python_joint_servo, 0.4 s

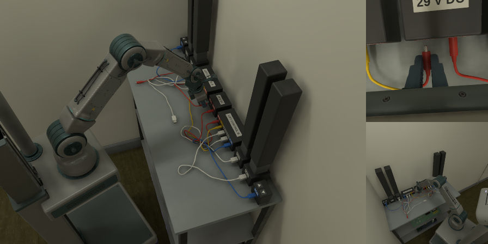R joints 2 43 2 95 -15 26 30, 672 -33 43, 29 -10 -95, -32 -95 0, 11. Torso joints 545. Base. Camera -1 -788 1168, 37 50 -78, 81 -59 0
arm.servo_j([0.043, 0.742, 0.032, 1.663, -0.262, 0.455, 0.523])
arm.gripper.move(0.011)
torso.move(0.545)
base.move(0.000, 0.000, 0.000)

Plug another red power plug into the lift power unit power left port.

arm.servo_j([0.052, 0.776, 0.035, 1.618, -0.263, 0.464, 0.511])
arm.gripper.move(0.000)
